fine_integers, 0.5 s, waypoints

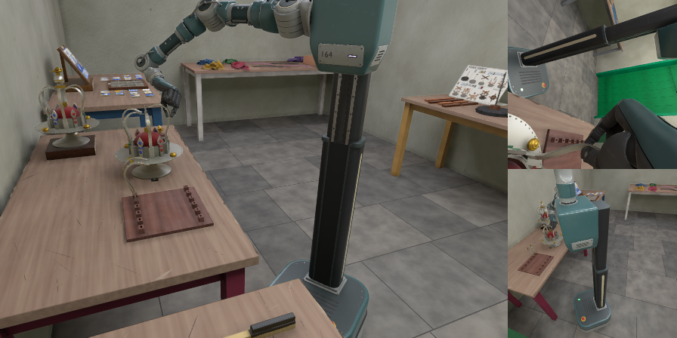R 213 -583 976, 49 30 -82, -44 89 7, 0, tips 16 39 124, 16 54 125, 7 45 63, -10 43 56, -22 42 51. Base. Camera 1093 364 1308, -77 -49 -40, -55 84 3
21300,-58326,97617,-5556,24933,2627,0,1591,3906,12440,1626,5423,12545,664,4494,6317,-1005,4321,5552,-2192,4209,5098,0,0,0

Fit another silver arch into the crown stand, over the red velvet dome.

21315,-58273,97164,-5698,24907,2563,0,1745,4999,12056,1827,4429,12229,663,4489,6298,-1037,4265,5564,-2143,4170,5154,3,-1,1
